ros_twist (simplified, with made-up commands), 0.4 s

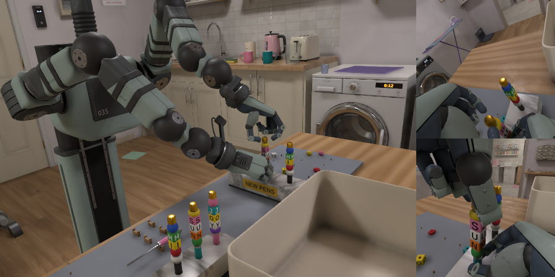R 604 105 66, -6 75 -66, 100 8 1, 2, tips 13 27 105, 14 48 106, 6 37 57, -8 35 50. L 605 110 143, 20 -16 -97, -61 -79 0, 14, tips 14 -21 90, 14 -58 91, 5 -36 62, -8 -34 55. Base. Camera 1003 -510 410, -65 69 -32, 74 67 -8

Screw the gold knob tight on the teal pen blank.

right_twist: {linear: {x: 0.000, y: 0.000, z: 0.000}, angular: {x: 0.00, y: 0.00, z: 0.00}}
right_gripper: {position: 0.000}
right_thumb: {thumb_x: 0.000, thumb_y: 0.000, thumb_z: 0.000}
right_index: {index_x: 0.000, index_y: 0.000, index_z: 0.000}
right_middle: {middle_x: 0.000, middle_y: 0.000, middle_z: 0.000}
right_ring: {ring_x: 0.000, ring_y: 0.000, ring_z: 0.000}
left_twist: {linear: {x: -0.001, y: 0.001, z: -0.001}, angular: {x: -0.01, y: 0.00, z: 0.15}}
left_gripper: {position: 0.010}
left_thumb: {thumb_x: 0.000, thumb_y: -0.002, thumb_z: 0.000}
left_index: {index_x: 0.000, index_y: 0.002, index_z: 0.000}
left_middle: {middle_x: 0.000, middle_y: 0.000, middle_z: 0.000}
left_ring: {ring_x: 0.000, ring_y: 0.000, ring_z: 0.004}
cmd_vel: {linear: {x: 0.000, y: 0.000}, angular: {z: 0.000}}
